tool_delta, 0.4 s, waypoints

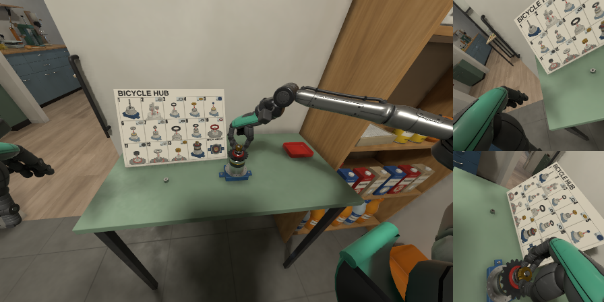R 62 306 430, 1 100 1, -87 0 49, 17, tips 14 30 124, 24 62 126, 5 62 126, -10 43 56, -22 42 51. L -354 254 179, 0 100 0, 41 0 -91, 96, tips 15 12 123, 21 -106 124, 4 -106 125, -13 -107 122, -28 -104 102. Base. Camera 448, 3 61 79, 100 -6 0

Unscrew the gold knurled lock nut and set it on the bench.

R501499500500501403485t502521493i498487496m500488495r500500500l501499501 L500501500 B500500500
